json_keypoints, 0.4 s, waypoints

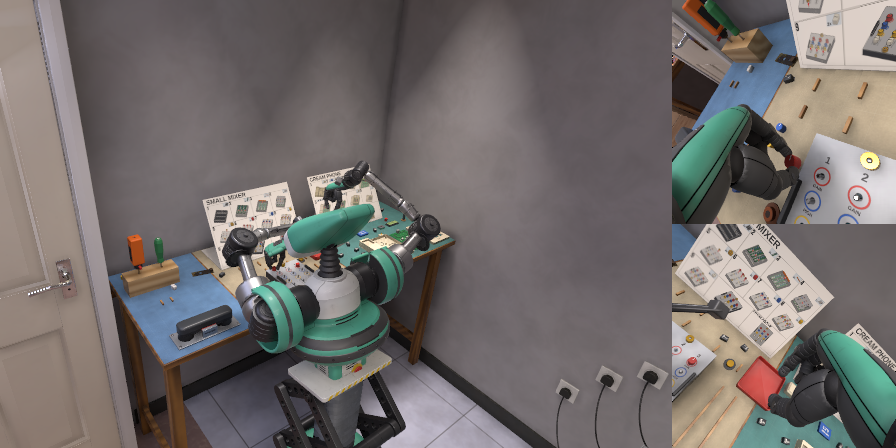R 470 -334 291, 2 1 -100, 98 17 3, 13, tips 15 28 124, 15 67 126, 6 44 74, -10 41 66, -21 39 59. L 499 -79 78, -1 1 -100, -57 -82 0, 4, tips 15 -32 124, 17 -59 126, 6 -44 63, -10 -42 56, -22 -41 51. Base. Camera -785 764 1065, 66 -60 -45, -63 -77 8
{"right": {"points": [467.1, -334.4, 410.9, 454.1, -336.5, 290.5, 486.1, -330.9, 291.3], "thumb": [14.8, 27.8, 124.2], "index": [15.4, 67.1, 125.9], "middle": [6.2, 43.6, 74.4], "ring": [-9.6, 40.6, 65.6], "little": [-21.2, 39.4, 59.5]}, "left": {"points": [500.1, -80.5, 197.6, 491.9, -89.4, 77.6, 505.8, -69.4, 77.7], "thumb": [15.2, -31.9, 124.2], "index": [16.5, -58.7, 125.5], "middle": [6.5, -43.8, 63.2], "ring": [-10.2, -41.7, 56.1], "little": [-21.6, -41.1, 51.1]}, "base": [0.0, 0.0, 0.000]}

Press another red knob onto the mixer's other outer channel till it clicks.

{"right": {"points": [467.4, -335.0, 411.2, 454.6, -337.1, 290.8, 486.4, -331.5, 291.7], "thumb": [14.8, 28.0, 124.3], "index": [14.4, 66.1, 125.8], "middle": [6.2, 43.1, 74.1], "little": [-21.0, 39.4, 59.6]}, "left": {"points": [499.8, -108.8, 199.7, 492.5, -116.1, 79.7, 506.1, -101.5, 79.7], "thumb": [16.2, -41.6, 121.4], "index": [17.7, -49.4, 122.4], "middle": [6.5, -44.8, 62.4], "ring": [-10.1, -43.7, 55.3], "little": [-21.1, -41.1, 50.9]}, "base": [-0.2, 0.3, 0.001]}
